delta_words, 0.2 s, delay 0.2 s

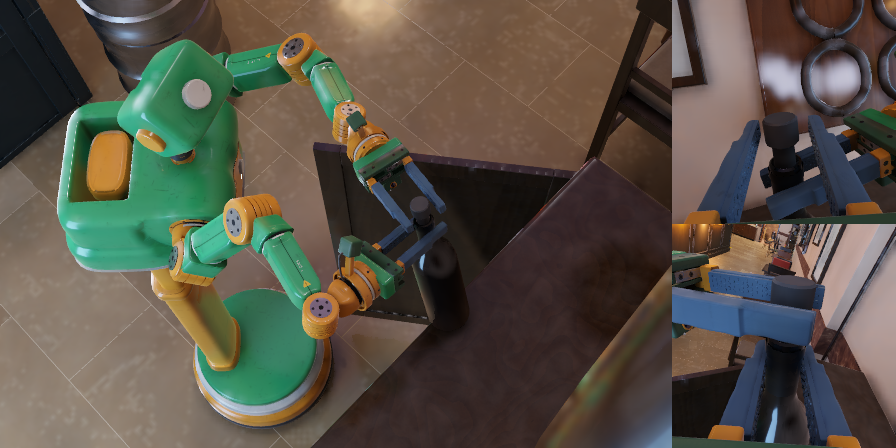R 47 1251 563, 71 17 68, 70 -23 -68, 27. L 35 1200 557, 48 -24 -84, -86 6 -51, 44. Camera 2712, -7 91 41, 100 8 0

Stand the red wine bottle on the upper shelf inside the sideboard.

R down 1 away 1 tipaway 0 close 27 L left 5 up 7 away 5 tipaway 1 tipleft 1
